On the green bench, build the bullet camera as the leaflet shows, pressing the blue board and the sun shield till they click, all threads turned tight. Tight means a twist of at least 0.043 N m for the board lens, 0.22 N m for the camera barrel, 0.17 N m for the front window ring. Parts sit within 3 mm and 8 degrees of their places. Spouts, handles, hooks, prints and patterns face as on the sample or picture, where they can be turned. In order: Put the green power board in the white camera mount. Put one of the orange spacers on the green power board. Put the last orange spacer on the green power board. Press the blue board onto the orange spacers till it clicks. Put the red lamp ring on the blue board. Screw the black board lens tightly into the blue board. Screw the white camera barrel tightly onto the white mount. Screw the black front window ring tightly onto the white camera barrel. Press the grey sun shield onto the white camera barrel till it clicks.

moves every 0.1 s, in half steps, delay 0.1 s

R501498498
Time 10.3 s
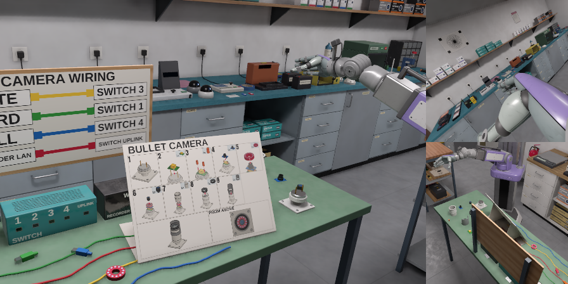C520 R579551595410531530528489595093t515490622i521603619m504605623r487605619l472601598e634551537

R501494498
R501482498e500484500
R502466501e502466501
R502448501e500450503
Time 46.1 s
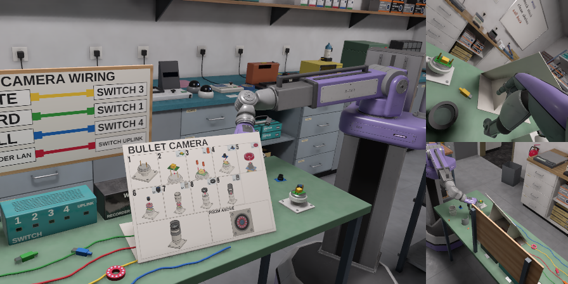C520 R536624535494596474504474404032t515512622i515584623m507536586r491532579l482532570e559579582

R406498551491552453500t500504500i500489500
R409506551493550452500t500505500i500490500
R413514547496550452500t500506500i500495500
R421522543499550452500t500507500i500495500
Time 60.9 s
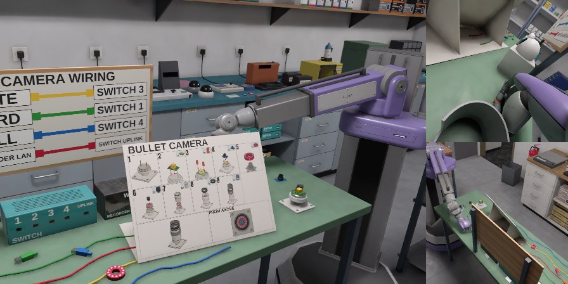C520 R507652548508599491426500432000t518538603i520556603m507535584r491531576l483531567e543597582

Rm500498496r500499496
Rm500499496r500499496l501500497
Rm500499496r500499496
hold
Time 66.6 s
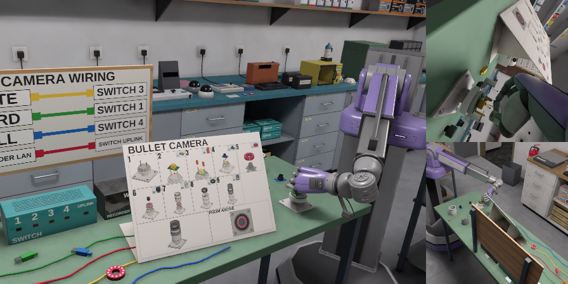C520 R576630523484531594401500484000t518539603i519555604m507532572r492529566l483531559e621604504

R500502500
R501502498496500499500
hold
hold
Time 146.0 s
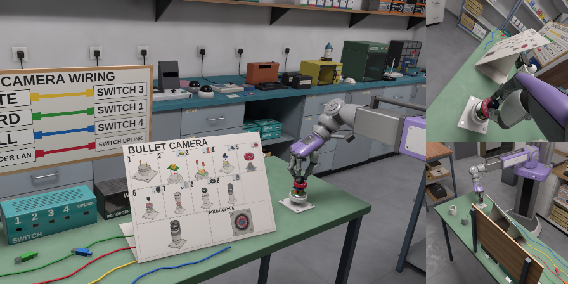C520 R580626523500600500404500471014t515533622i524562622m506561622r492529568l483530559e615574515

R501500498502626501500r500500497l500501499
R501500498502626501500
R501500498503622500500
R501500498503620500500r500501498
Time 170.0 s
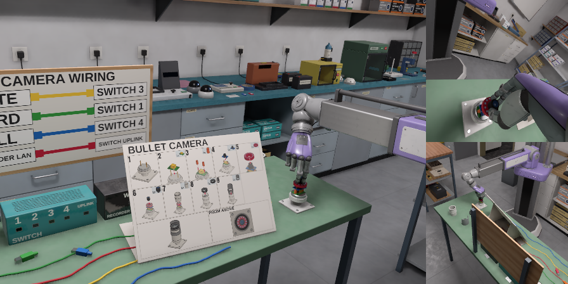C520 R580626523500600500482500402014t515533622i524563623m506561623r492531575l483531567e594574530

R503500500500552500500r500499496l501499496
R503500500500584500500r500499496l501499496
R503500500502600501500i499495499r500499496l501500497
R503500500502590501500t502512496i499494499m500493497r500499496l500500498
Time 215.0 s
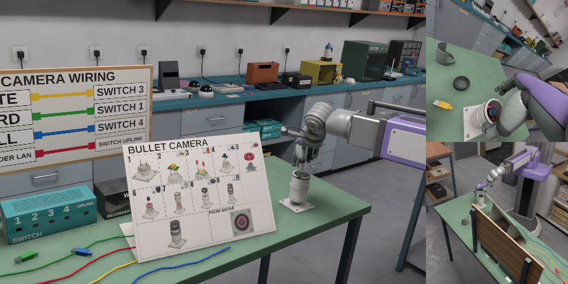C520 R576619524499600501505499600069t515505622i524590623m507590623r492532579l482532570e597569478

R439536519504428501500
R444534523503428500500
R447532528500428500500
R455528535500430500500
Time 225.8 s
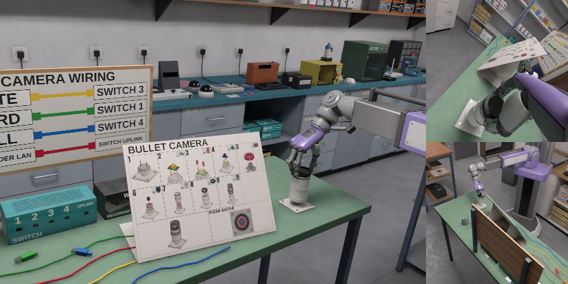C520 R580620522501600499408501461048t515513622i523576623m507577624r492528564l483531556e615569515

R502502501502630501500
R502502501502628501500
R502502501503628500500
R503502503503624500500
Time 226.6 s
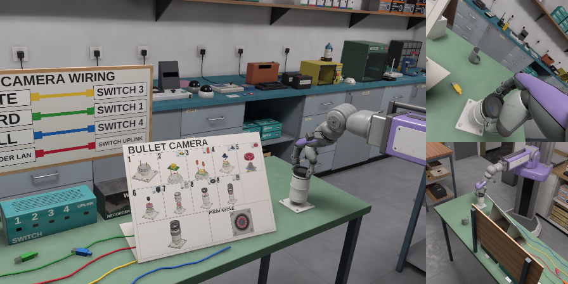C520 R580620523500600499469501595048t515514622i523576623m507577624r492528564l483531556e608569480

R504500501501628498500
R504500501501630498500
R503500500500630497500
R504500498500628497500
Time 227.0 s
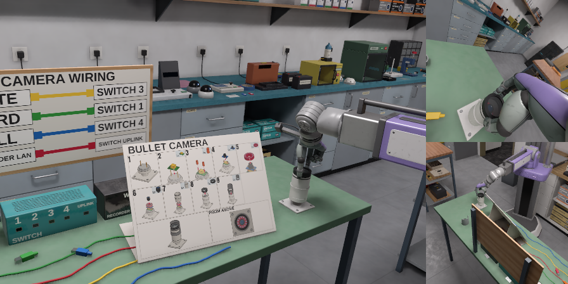C520 R580620524499600500550501586048t516513622i523576623m507577624r492528564l483531556e589569481

R504500498498626499500
R504500498498606499500
R503500500498582499500
R503500500498550499500
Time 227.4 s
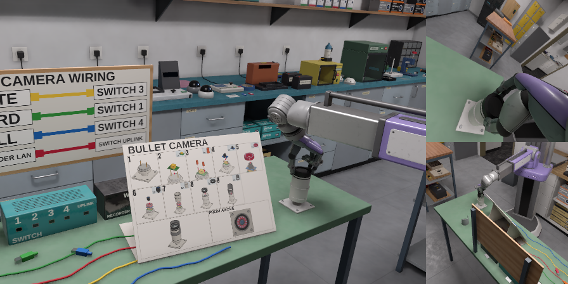C520 R581620523499600501597501525048t516513622i523576623m507577624r492528564l483531556e574569495

Rt500517496i500491499m499490497
R501500498498504499500
hold
hold
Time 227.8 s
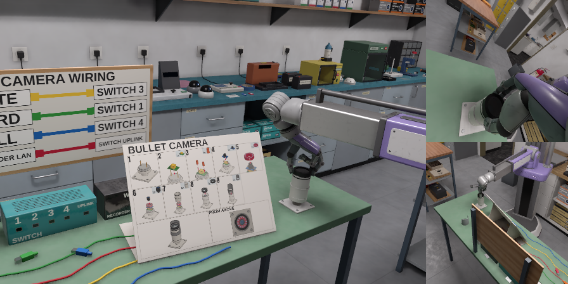C520 R581620523500600500600500503048t515514622i524576623m506577623r492528564l483531556e571569501

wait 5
Rt500509499i499495500m500495499r500500499
R503500500500498500500t500499500i501500500m501500500r500499500
R503500500500496500500i500501500m500501500r499500500
R503500500500494500500r500500499
R503500500500492500500t500499500i500501500m499501500r500500499
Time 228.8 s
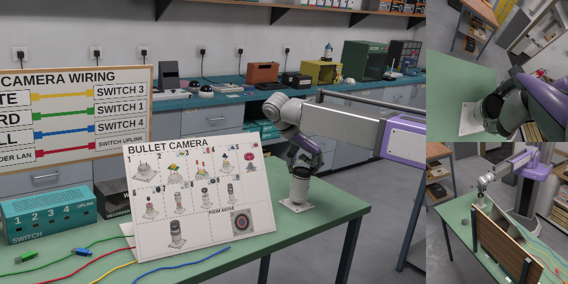C520 R581620523500600500600500505050t515512622i525577623m507578623r492528565l483531556e571569501

R503500500500486500500i500501500m500501500
R503500500500470500500t500495500i500505500m500505500r500501500l500500501
R500498500500450500500t499493499i499509500m500508500r500500503l499500505
R500498500502418501500t499496499i499507500r499502507l500499507
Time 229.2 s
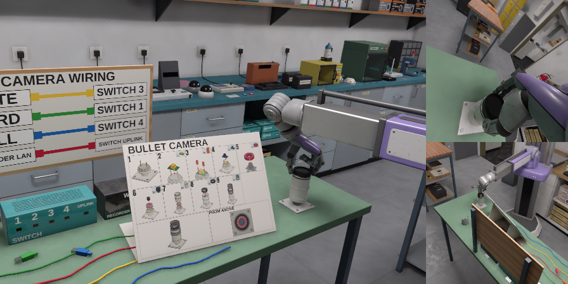C520 R581620523500600500599500511053t516511623i525578623m506579623r492528565l483531556e572569498

R500498500502390501500t499500500r499501507l500501507
R500498500502372501500t500503500l500501504
R500498500500368500500r500501503l500500503
R500498500502366501500r500501503l500500502
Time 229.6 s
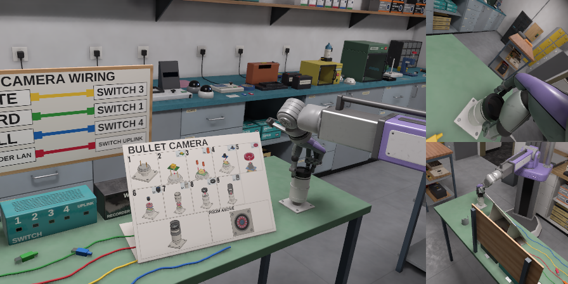C520 R580620524500600499570501572064t515507622i524586623m506587623r492530573l482531564e582569485

R498498499502366501500t500501500m500499500r500501503l500501502
R500496497502370504500r500501503l500501502
R500496497500372503500l500501505
R501496498500376503500
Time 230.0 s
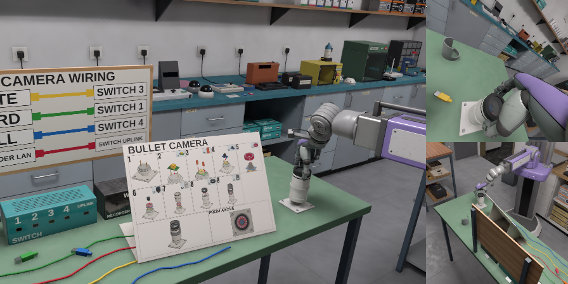C520 R580620523501600499489501599062t515509622i524586623m506586623r492531576l482532566e603569478

R500496500502378504500r500500501
R500496500500376506500
R501498498499372504500
R501498498497368503500
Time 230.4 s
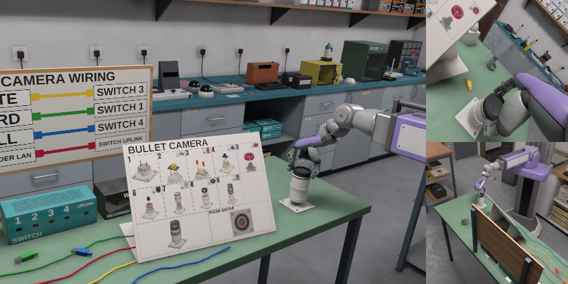C520 R580620523501600500420501561062t515509622i524586623m506586623r492531578l482532570e617569488

R500496500497368503500
R500496500497368503500
R503496500499366502500
R504498498497366500500
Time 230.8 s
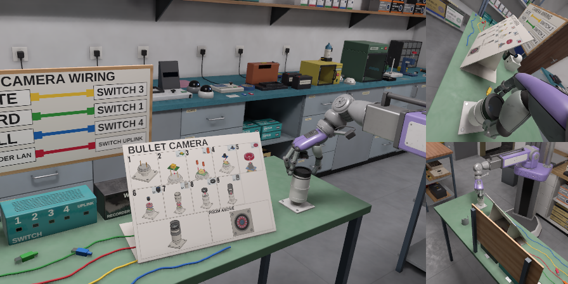C520 R580620522501600501401501489062t515509622i524586623m506586623r492531578l482532570e617569509

R503496500497366500500
R503496500496384499500
R502496501496408499500
R501496498497444497500
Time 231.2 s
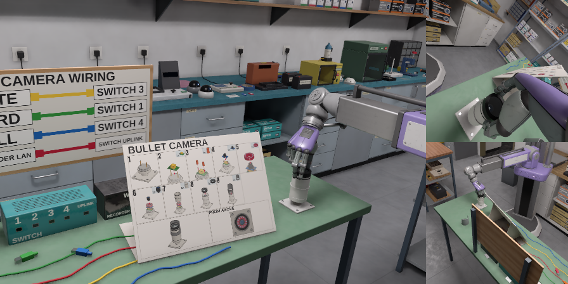C520 R580620522499600501452501412062t515509622i524586623m506586623r492531578l482532570e603569526

R501498498498472499500
R501498498
hold
hold
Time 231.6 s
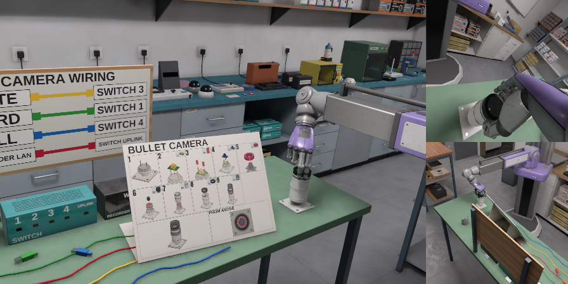C520 R580620522500600500476500403062t515509622i524586623m506586623r492531578l482532570e597569529

Rt500502500m500497500
Rt500505500i500497500m500495500
Rm500495500
Rm500494500
Rt500498500i500498500m500494500
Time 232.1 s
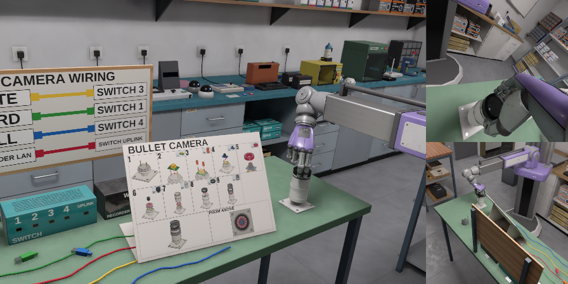C520 R580620522500600500476500403055t515512622i524584623m506581623r492531578l482532570e597569529

Ri500498500m500494500
Ri500498500m500499499
Ri500498500
Ri500498500
hold
Ri500498500
Rm500499500
Rm501500500
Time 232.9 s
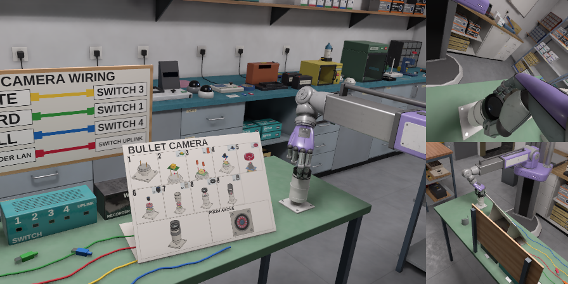C520 R580620522500600500476500403054t515510622i524579623m506579623r492531578l482532570e597569529

Ri500498500m501500500
Rm500499500
Rm499500500
Rt500501500i500497500m499499500
Rt500507499i500494499m500496499r500500498l500500499
Rt500513499i499492499m500493499r500499496l501499497
Rt501515498i499491499m500492498l502499496
R501498498500506500500i499490499r500499496l502499496
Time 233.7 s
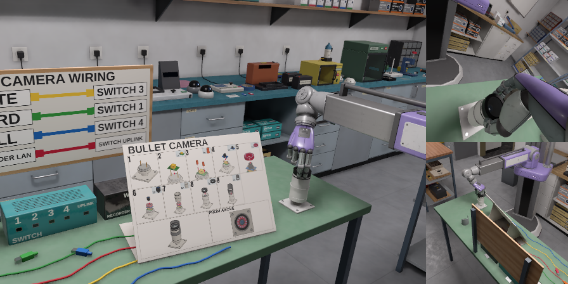C520 R580620522500600500476500403049t515513622i524577623m506577623r492531576l482531568e597569529

R501498498500526500500t501515497i499489499m500491498r500499496l502500496
R501498498500554500500r500499496l501499496
R500498500500590500500r500499496l501499496
R500498500500618500500r500499496l500500497
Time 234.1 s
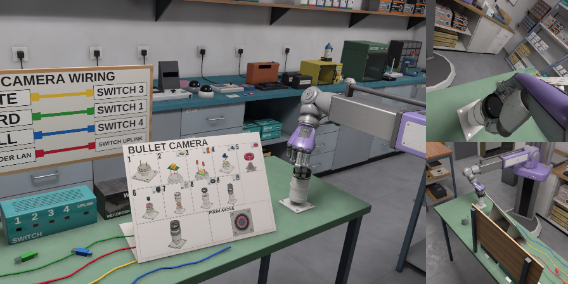C520 R580620522500600500454500411048t515514622i524577623m506577623r492530572l484530563e600569528

R500500500500632503500r500499496l500500498
R500500500502636501500r500499496l500500498
R500500500502636501500r500499496l500501498
R500500500502634501500
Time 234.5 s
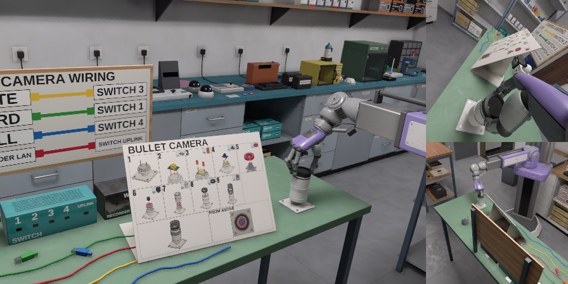C520 R580620523501600500403501477048t515514622i524577623m506577623r492528568l483530559e616569513

R502500501502636501500
R502500501502636501500r500500497l500500499
R502500501503632500500
R502500501503624500500
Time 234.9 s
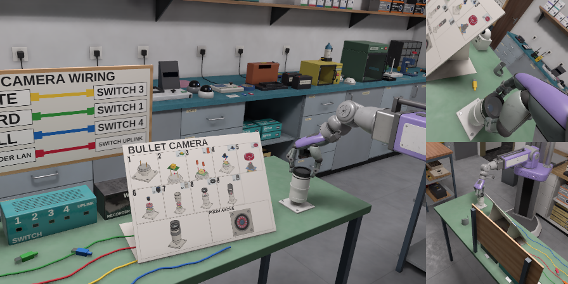C520 R580620523500600498421501561048t515514622i524577623m506578623r492528565l483531557e618569491

R502500501503624500500
R502500501501628498500
R502500501501632498500
R504500501503634497500
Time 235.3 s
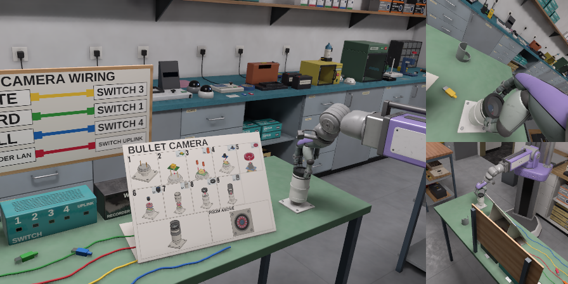C520 R580620523499600499491501600048t515514622i524577623m506578623r492528564l483531556e606569479

R504500501501634496500
R503500500500636497500
R503500500500638497500
R504500498500632497500
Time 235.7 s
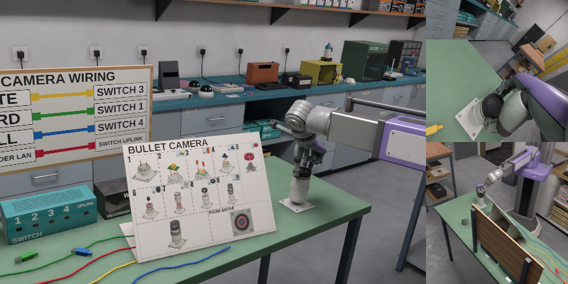C520 R580620523498600500572501570048t515514622i524577623m506577623r492528564l483531556e585569483

R503500500497614497500
R503500500497588497500
R503500500498550499500
R503500500498522499500
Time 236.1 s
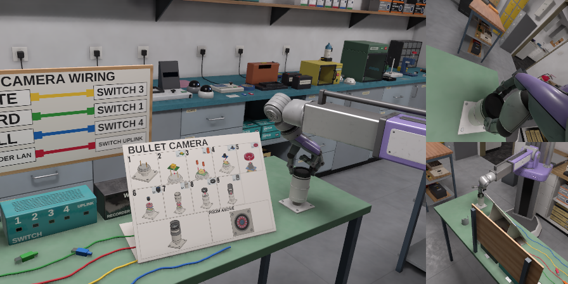C520 R581620523500600500600500508048t515514622i524577623m506577623r492528564l483531556e572569499

hold
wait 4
Rt501507499i499494499m500496499
R503500500500498500500t500501500i500501500m500501500r500500499
R503500500500496500500t500499500r500500501
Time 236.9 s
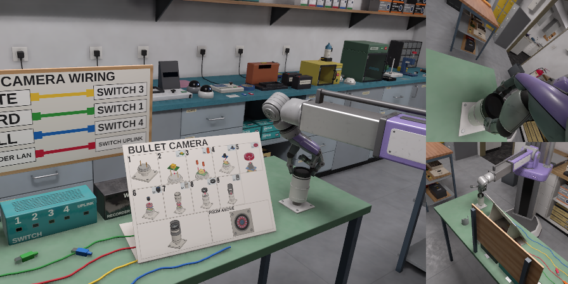C520 R581620523500600500600500503048t515514622i524577623m506577623r492528564l483531556e571569501

R503500500500494500500r500500501
R503500500500492500500t500499500i500501500m500501500r500500499
R500500500500486500500r500500499
R500500500500470500500t500495499i500505500m500506500r500500501l500500501
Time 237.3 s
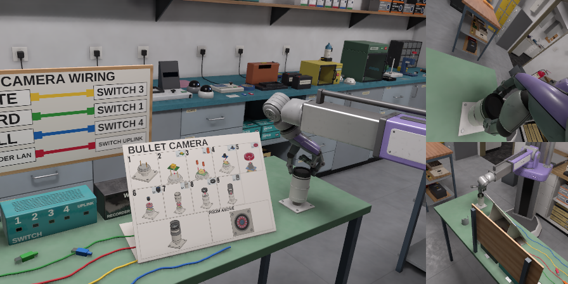C520 R581620523500600500600500506051t515512622i524578623m506579623r492528565l483531557e572569500

R500498500500450500500t499494499i500508500m500507500r500500503l500500502
R502498501500416500500t500497500i500506500r499502507l500500508
R500498500502388501500t500501500r499502506l500500506
R500498500502370501500r499501506l500500507
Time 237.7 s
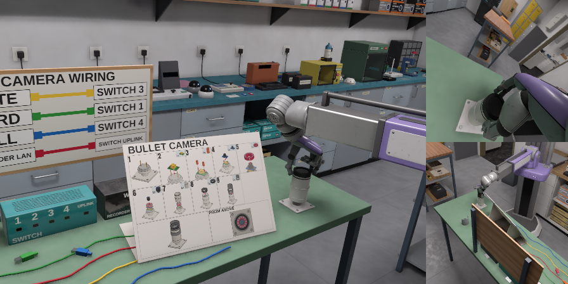C520 R581620524500600499593500537064t515506622i524586623m506585623r492528568l483530560e575569493

R500496500502366501500r500501503l500502507
R500498500502366501500r500501503
R500498497502366501500r500501503
R500498497502370504500r500501502l500501502
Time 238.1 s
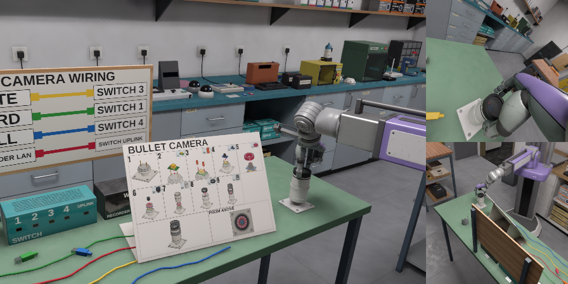C520 R580621524501600499531501595062t515508622i524586623m506586623r492530575l482532568e593569480

R500496497502372504500l500500502
R501496498502376504500l500500502
R500496500500376503500
R500496500500376503500
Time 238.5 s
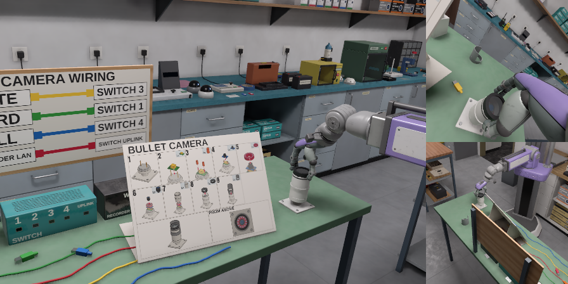C520 R580621523501600499449501586062t515508622i524586623m506586623r492531578l482532570e612569482

R500496500499372504500
R501496498499368504500
R501496498497366503500
R501496498497362503500
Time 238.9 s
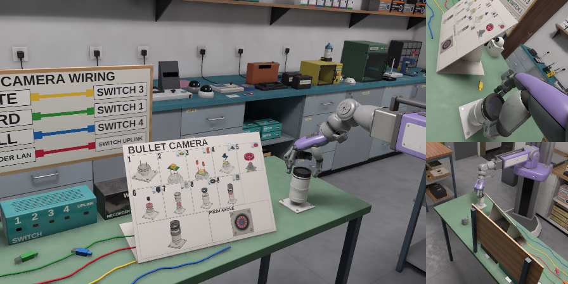C520 R580620523501600501402501520062t515508622i524586623m506586623r492531578l482532570e619569499

R503496500496364502500
R503496500497382500500
R501498498497408500500
R501498498497442500500
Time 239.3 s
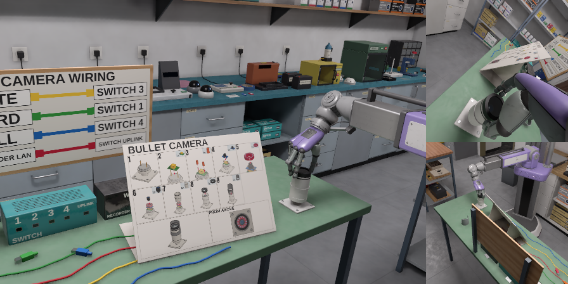C520 R580620522500600501421501438062t515508622i524586623m506586623r492531578l482532570e612569520

hold
hold
R501498498498500499500
hold
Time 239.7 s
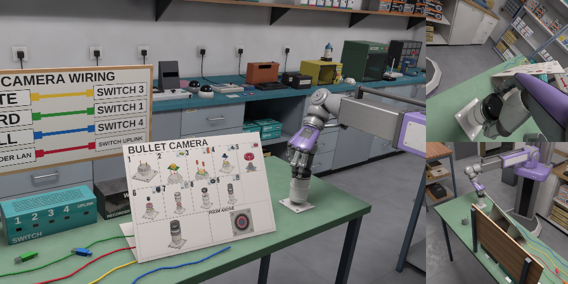C520 R580620522499600500439500420062t515508622i524586623m506586623r492531578l482532570e606569525

Rt500502500i500499500m500498500
Rt500504500i500496500m500495500
Rt500504500
Rt500504500i500497500m500495500
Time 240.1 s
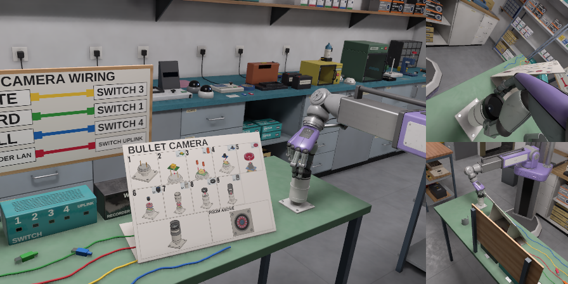C520 R580620522500600500439500420057t515511622i524583623m506583623r492531578l482532570e606569525

Rt500498500i500497500m500495500
Ri500496500m500495500
Rm500495500
Ri500497500m501500500
Ri500496500m500501500
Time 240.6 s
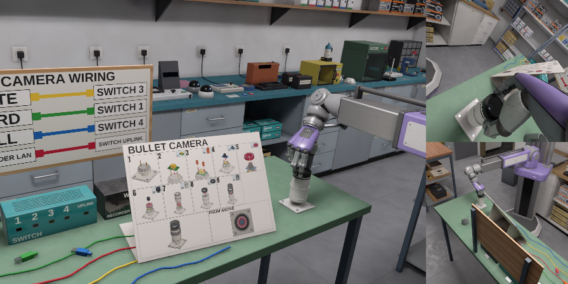C520 R580620522500600500439500420053t515509622i524579623m506577623r492531578l482532570e606569525

Ri500495500
Ri500494500
Rt500504500i499497500m500497500
Rt500510499i499495499m500494499r500499496l501500497
Rt501515498i499492499m500492498l502499496
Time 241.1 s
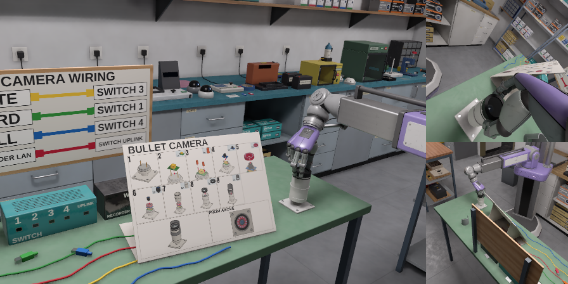C520 R580620522500600500439500420051t515510622i524576623m506578623r492531578l482532570e606569525

R502498501500506500500i499491499r500499496
R500498500500522500500t500514498i499488499m500489498r500499496l502499496
R500498500500548500500r500499496l501499496
R500500500500580500500r500499496l501499496
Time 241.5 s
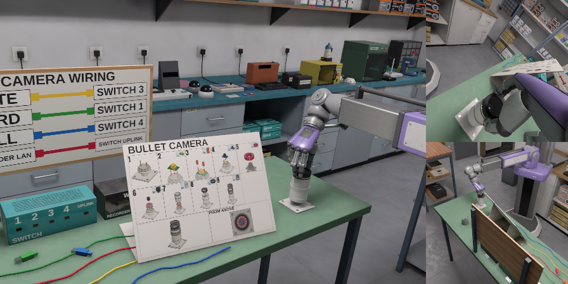C520 R580620522500600500435500424048t516513622i524576623m506577623r492530574l483531566e607569524

R500500500500604500500t500515497r500499496l501500496
R500500500502616501500r500499496
R500500503502618501500r500499496l500500498
R502500501502618501500r500499496l500500498
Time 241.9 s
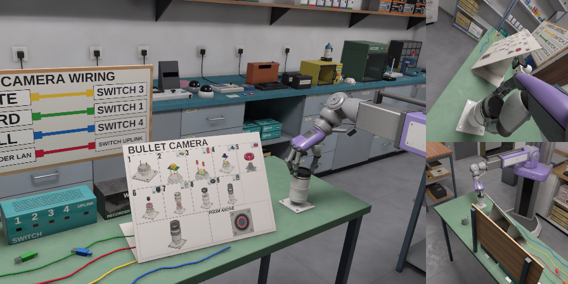C520 R580620522500600499403500475047t515513622i524575623m507576623r492529569l484530560e617569511

R502502501501618498500
R502502501501618498500r500500497l500501499
R502500501503612500500
R502500501503592500500
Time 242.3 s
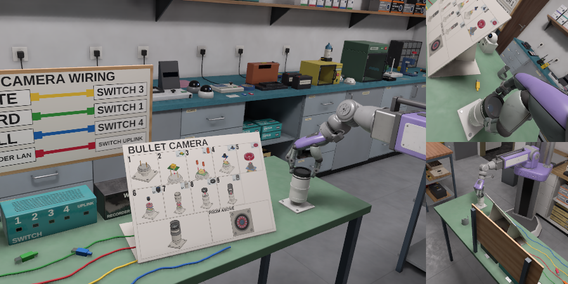C520 R580620523501600499414501550047t515513622i524575623m507577623r492528566l483530558e618569492

R502500501503566500500r499501498l501500500
R502500501503536500500
hold
hold
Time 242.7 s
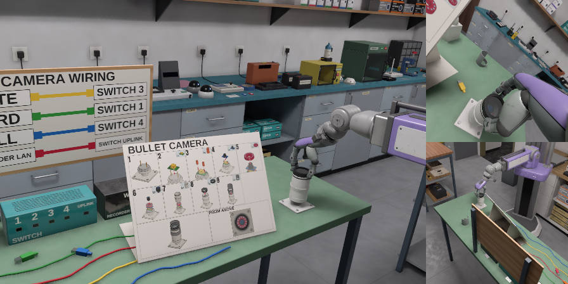C520 R580620523500600500447500585047t516513622i524575623m507576623r492529565l483531557e613569482

hold
R503500500500514500500
R503500500500534500500
R503502500498560499500
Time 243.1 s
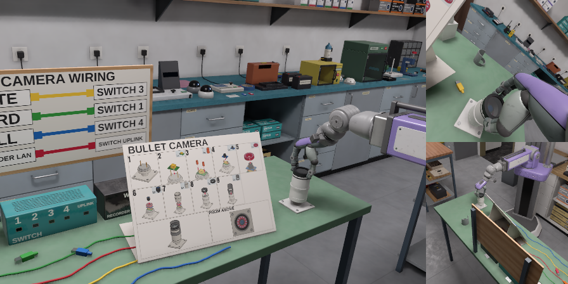C520 R580620523500600500452500588047t516513622i524575623m507576623r492529565l483531557e613569481

R503502500498578499500
R503500500500590500500
R503500500500590500500
R503500500500576500500
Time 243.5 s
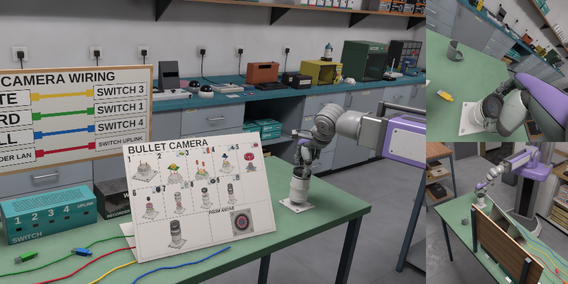C520 R580620524499600500501500600047t515513622i524575623m507577623r492529565l483531557e603569478

R503500500500558497500
R503500500500534497500
Rt503514497m499489497r500500498
R504500498500502500500
